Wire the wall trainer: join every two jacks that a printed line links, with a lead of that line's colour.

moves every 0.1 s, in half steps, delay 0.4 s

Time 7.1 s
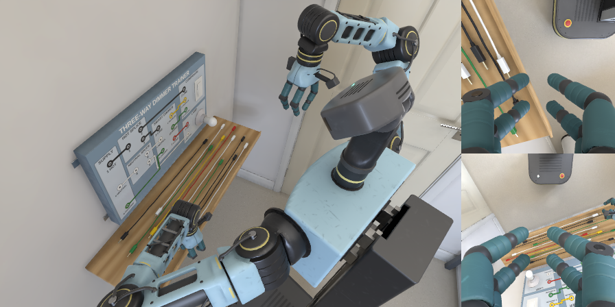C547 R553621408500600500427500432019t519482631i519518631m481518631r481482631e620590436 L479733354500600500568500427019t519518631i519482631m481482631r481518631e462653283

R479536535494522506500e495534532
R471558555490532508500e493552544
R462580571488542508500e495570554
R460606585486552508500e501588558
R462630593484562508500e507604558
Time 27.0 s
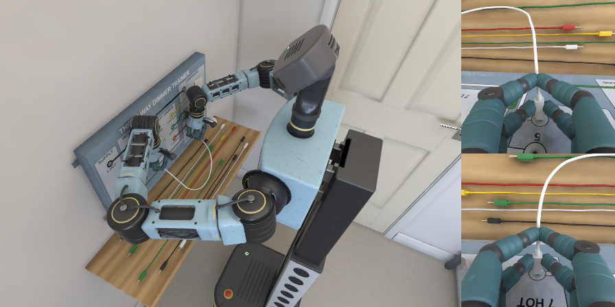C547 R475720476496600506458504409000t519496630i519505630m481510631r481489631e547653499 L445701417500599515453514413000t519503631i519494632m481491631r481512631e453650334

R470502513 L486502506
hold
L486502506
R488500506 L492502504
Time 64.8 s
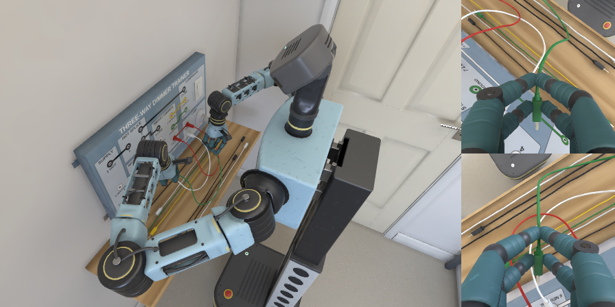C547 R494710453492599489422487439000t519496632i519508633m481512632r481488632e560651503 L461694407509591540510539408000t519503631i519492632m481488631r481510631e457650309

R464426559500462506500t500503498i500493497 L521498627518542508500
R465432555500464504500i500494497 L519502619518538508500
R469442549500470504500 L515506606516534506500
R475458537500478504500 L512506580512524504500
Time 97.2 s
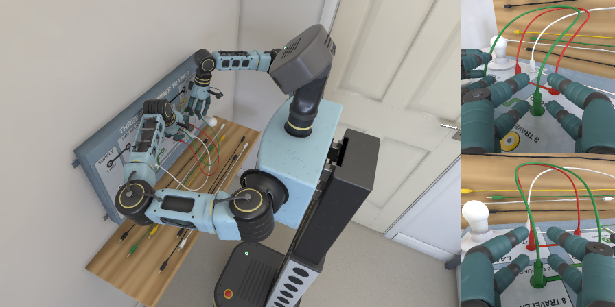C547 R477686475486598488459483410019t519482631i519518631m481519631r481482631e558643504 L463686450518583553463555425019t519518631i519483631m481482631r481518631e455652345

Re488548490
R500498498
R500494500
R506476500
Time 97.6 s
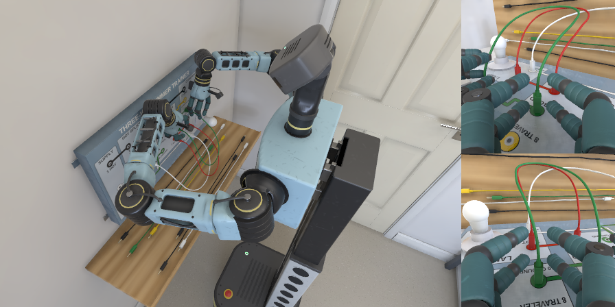C547 R478686475486598487459483410019t519482631i519518631m481519631r481482631e557647504 L462686450518583553463555425019t519518631i519483631m481482631r481518631e455652345

R516460502
R536460513500506506500
R555476527498514512500
R577504546495524520500
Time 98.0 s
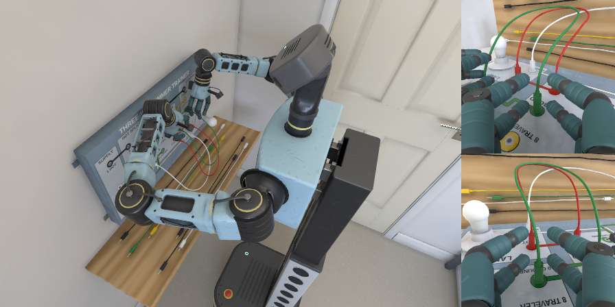C547 R477686475486598487459483410019t519482631i519518631m481518631r481482631e557651503 L463686450518583553463555425019t519518631i519483631m481482631r481518631e455652345

R591528558493530526500
R596554560493532528500
R593572556495532528500
R587588546495530528500
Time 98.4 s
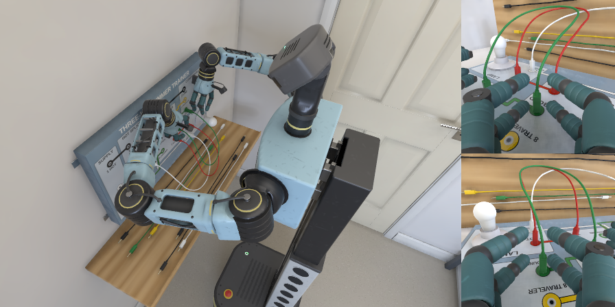C547 R483680478481597488456480412019t519482631i519518631m481519631r481482631e568648505 L462686450518583553463556425019t519518631i519483631m481482631r481518631e455652345

R579598538495530528500
R573606532493532530500
R567612526493534530500
R562616520495536530500
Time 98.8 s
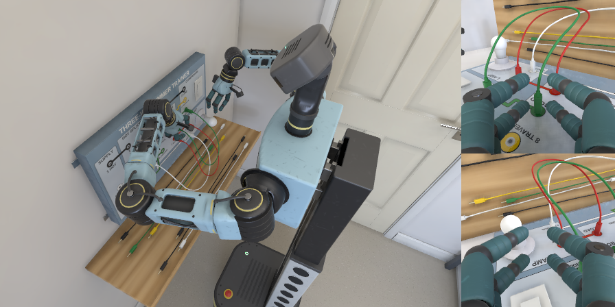C547 R498690489464593489445469422019t519482631i519518631m481518631r481482631e597636501 L463686450518583553463555425019t519518631i519483631m481482631r481518631e455652345

R554614511495534530500
R544604501495530528500
R534590495493524524500
R524580491493522520500
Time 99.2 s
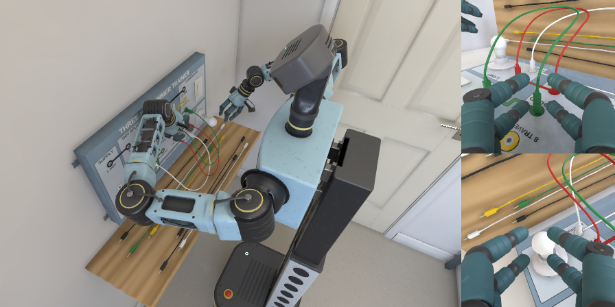C547 R508705494449586493438459433019t519482631i519518631m481518631r481482631e606627495 L462686450518583553463556425019t519518631i519483631m481482631r481518631e455652345

R518566490496518516500
R514556490498514514500
R512550490498512510500e508554490
R510548492498512510500e486530508
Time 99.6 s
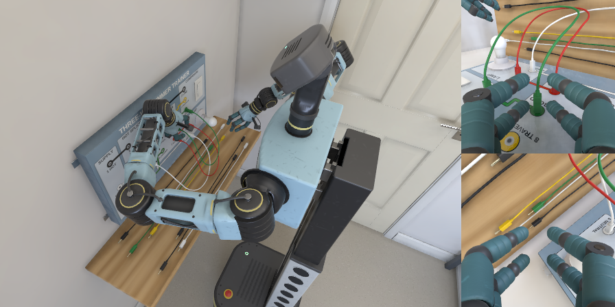C547 R516723496436576502435446446019t519482631i519518631m481518631r481482631e609630494 L463686450518583553463555425019t519518631i519483631m481482631r481518631e455652345

R510544494500512508500e465508523
R508534494498510508500e455496531
R502520494e463492525
R500508492498502504500
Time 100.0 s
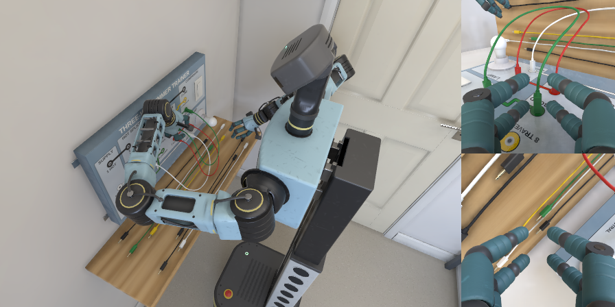C547 R518734496429570507435439454019t519482631i519518631m481518631r481482631e612643492 L463686450518583553463555425019t519518631i519483631m481482631r481518631e455652345

hold
hold
R502498498
hold
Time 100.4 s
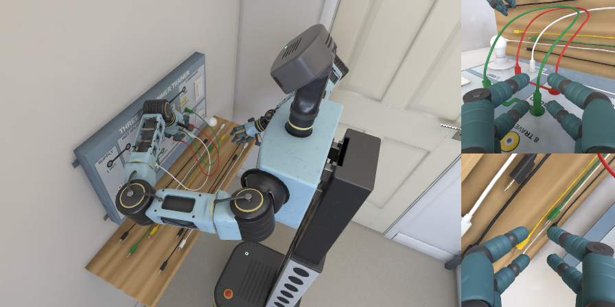C547 R519740495427567510435436458019t519482631i519518631m481518631r481482631e607643495 L462686450518583553463555425019t519518631i519483631m481482631r481518631e455652345

hold
Rt500502500i500500501m500499501r500500501
Rt500517499i500500504m500495502r500502504
Rt500532498i500495507m500498507r500505507
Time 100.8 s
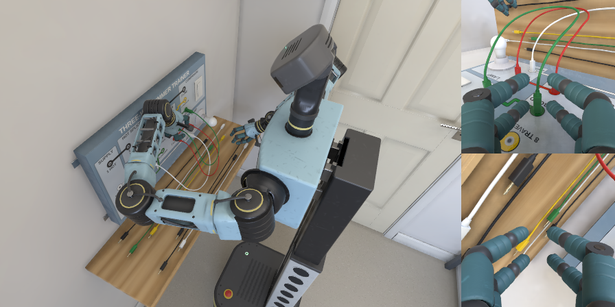C547 R519740495426567510436436458019t519482631i519518631m481518631r481482631e606643496 L463686450518583553463555425019t519518631i519483631m481482631r481518631e455652345

Rt500545489i500493507m500494508r500507507
Rt500538486i500493505r500507505
Rm500495502
Rt500522484i500484499m500496500
Rt500517487i500485499
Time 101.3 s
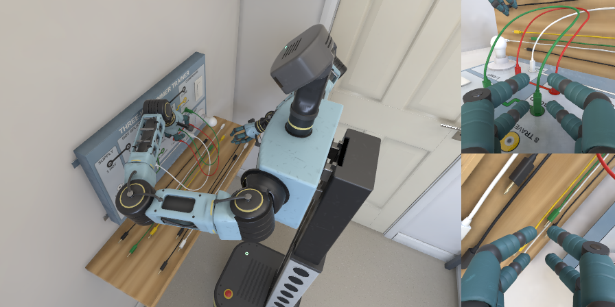C547 R519740495426567510436436458000t519504632i519517636m481516635r481484636e607643496 L463686450518583553463555425019t519518631i519483631m481482631r481518631e455652345

Rm500498500
R496504500t500515487m500499500
R488514506i500484499
R470530515t500516485i500485499
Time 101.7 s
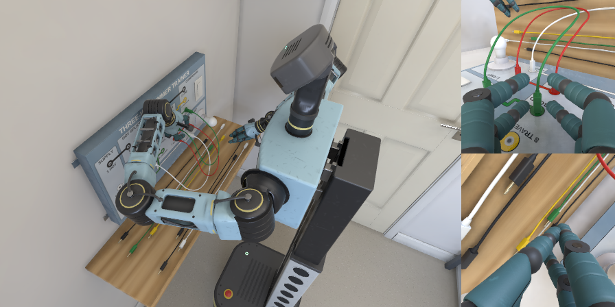C547 R519740495426567510436436458000t519519630i519530641m481512639r481489640e607643496 L463686450518583553463555425019t519518631i519483631m481482631r481518631e455652345

R447550527t500514486e393520541
R427558534t500512488i500486499e381530539
R419552534t500514486i500482499e401542524
R427536526t500514486e430540510
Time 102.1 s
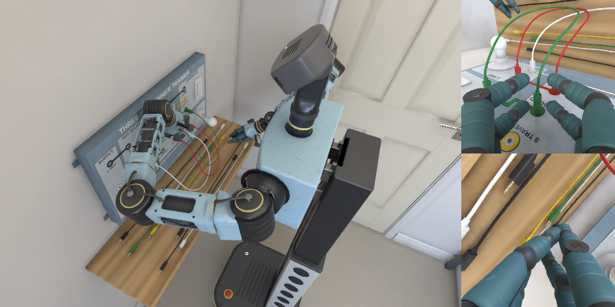C547 R518741496426567510436436458000t519519629i519530641m481510639r481490640e605643497 L463686450518583553463555425019t519518631i519483631m481482631r481518631e455652345

R450522519i500488499
R470514511t500514486i500486499
R488514506t500514486i500484499
R508512496i500489499e504514496
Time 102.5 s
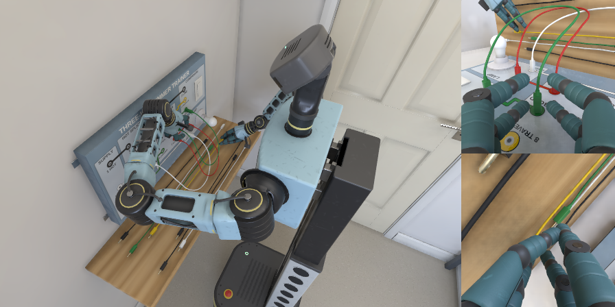C547 R506750502426567510436436458000t519518627i519529641m481510639r481490640e588647503 L462686450518583553463555425019t519518631i519483631m481482631r481518631e455652345

R538508483t500513487i500485499e524506495
R561502470i500492500r500498500
R573500464t499515488i500491500
R563496468t499517489i500490499r500496501
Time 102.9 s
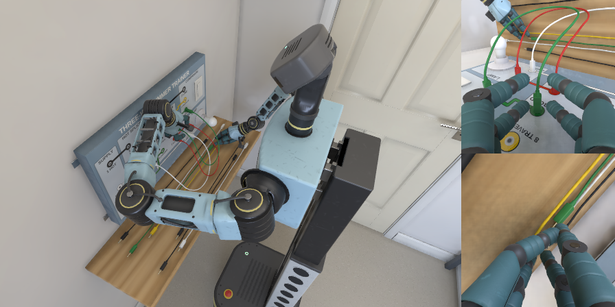C547 R501754504426567510436435458000t519516627i519527641m481510639r481491639e582652503 L463686450518583553463555425019t519518631i519483631m481482631r481518631e455652345

R537488479i500489499
R512478490t500517489i500487499r500496501
R498470500t500516489i500487499
R494468502t500516489i500486499r500500499
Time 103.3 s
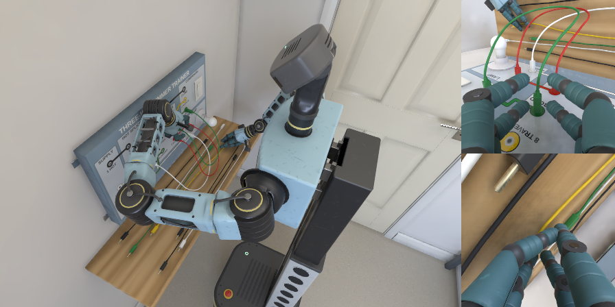C547 R511754499426567511436436458000t519516627i519527641m481510639r481492639e588650502 L463686450518583553463555425019t519518631i519483631m481482631r481518631e455652345

Rt500516489r500501500
Rt500515489
Rt500514488
Rt500514487i500484499
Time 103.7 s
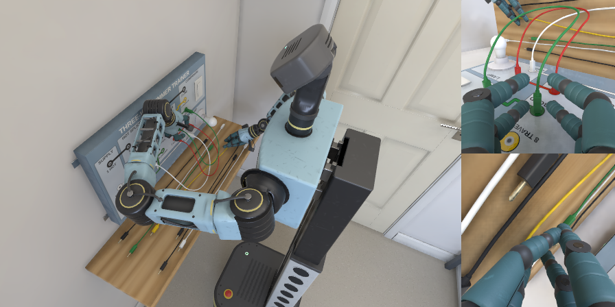C547 R513750498426567510436436458000t519520627i519530641m481510639r481488640e592648502 L462686450518583553463555425019t519518631i519483631m481482631r481518631e455652345

Rt500512488i500485500
R502498496t500511489r500499500
R508492492r500501500
R518484488i500485499
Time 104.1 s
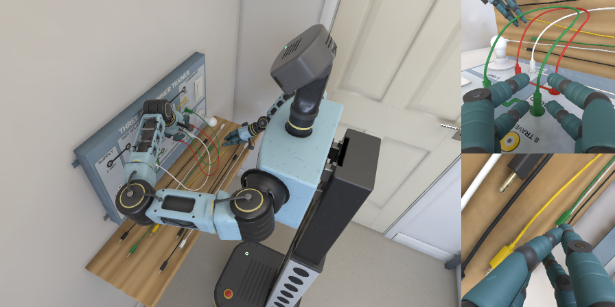C547 R512749499426567510436436458000t519521627i519532641m481510639r481489640e593647502 L463686450518583553463555425019t519518631i519483631m481482631r481518631e455652345

R532470487498504494500t500512490
R542460485494510486500
R542456489491516478500t500511491i500488499
R536460491487520474500i500487498
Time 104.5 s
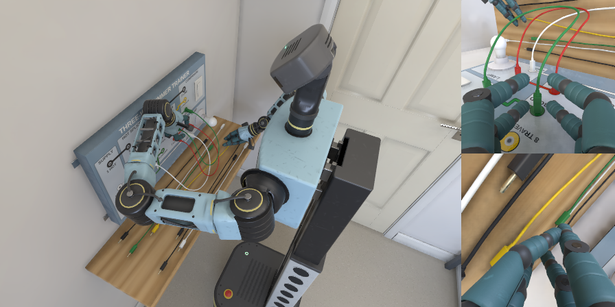C547 R513748498426567510436436458000t519519627i519530641m481510639r481489640e593647501 L463686450518583553463555425019t519518631i519483631m481482631r481518631e455652345

R526464495485522472500t500510491
R522470499485522470500i500488499
R520474499485520470500t500509491i500485499
R520478499487518472500i500488500
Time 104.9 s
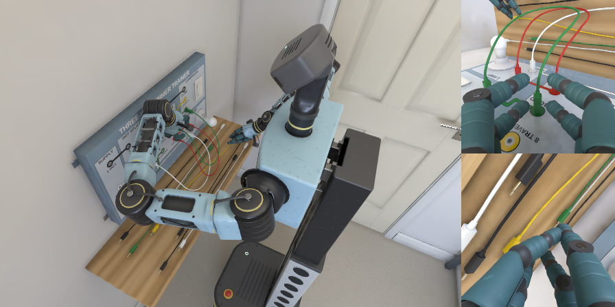C547 R519743497433573513428440465000t519519627i519530641m481510639r481490640e600642499 L463686450518583553463555425019t519518631i519483631m481482631r481518631e455652345

R516482496489514478500t500509491i500486499
R512488496492510484500t500509491i500490499
Ri500489499
Ri500489499
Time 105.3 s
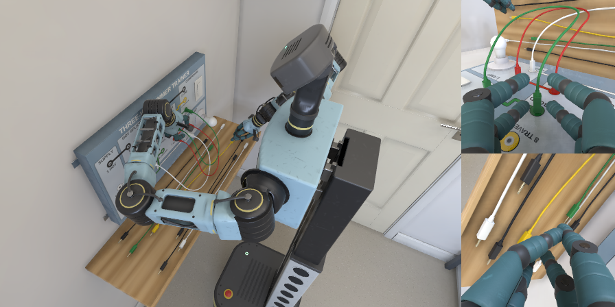C547 R523738497448584513415451479000t519519626i519529641m481510639r481490640e605637497 L462686450518583553463555425019t519518631i519483631m481482631r481518631e455652345

Rt500509492i500490499
Rt500508493i500488498
Ri500490499
Ri500491499
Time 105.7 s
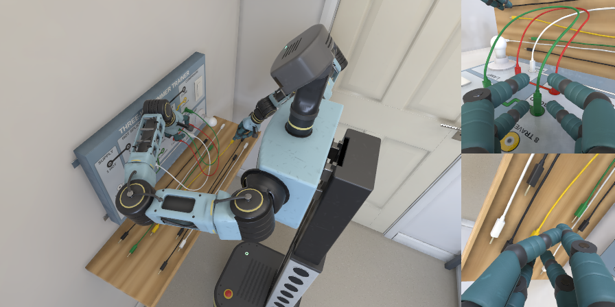C547 R525736497456589512410458486000t519519625i519528641m481510639r481490640e605635497 L463686450518583553463555425019t519518631i519483631m481482631r481518631e455652345

hold
Ri500492500r500499500
Rt500499500i500499501m500507501r500492501
Rt500477511i500516500m500525501r500474501
Rt500448515i500533494m500544497r500457496
Rt500424507i500539490m500548492r500456492
Rt500436497m500535491r500465490
Rt499461491
Ri500506497m500508496
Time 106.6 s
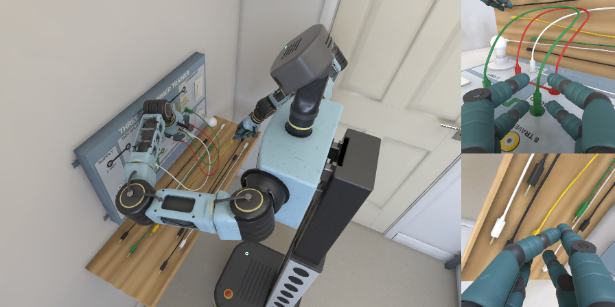C547 R525736497457589512410458486013t519506632i519535641m481523641r481476641e605635497 L463686450518583553463555425019t519518631i519483631m481482631r481518631e455652345

Ri500501499
Rt500503499i500494500m500497499r500503499 Li500499500
Rt500512499i500487499m500489499r500511499 L500498488500496500500
R498500498498502498500t500512499i500488499 L499500478498492498500
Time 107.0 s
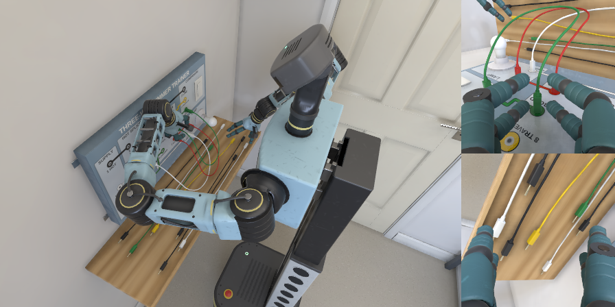C547 R525736497457589512410458486112t519434633i519569632m481564633r481437633e605635497 L463686450518583553463555425019t519518631i519483631m481482631r481518631e455652345

R496502498498506496500t500509499i500491499m500490499r500511499 L497502456494484498500
R494502498496508494500t500510500i500490500m500489500r500511500 L496504438490476496500
R494504500496510494500t500511500i500489500m500488500r500512500 L494504422488472494500
R492504500494512492500t500511500i500489500m500488500r500513500 L492506414488468494500
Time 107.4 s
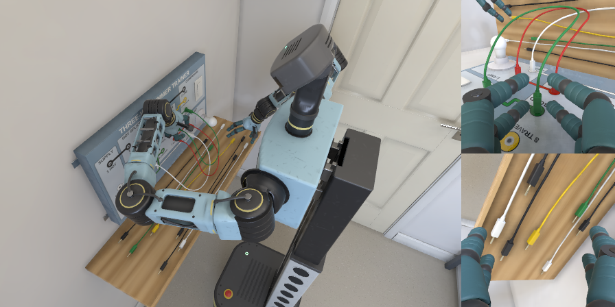C547 R525736497457589512410458486110t518437632i519563632m481561632r481439632e605635497 L463686450518583553464555425019t519518631i519482631m481482631r481518631e455652345

R492506502494514492500t500511500i500489500m500489500r500512500 L492508412486468494500
R492506502494514492500t500512500i500488500m500488500r500512500 L492510412486466494500
R492506502496514492500t500512500i500488500m500488500r500512500 L492512414486466494500
R492506502496512492500t500512500i500488500m500488500r500512500 L492516416486466494500
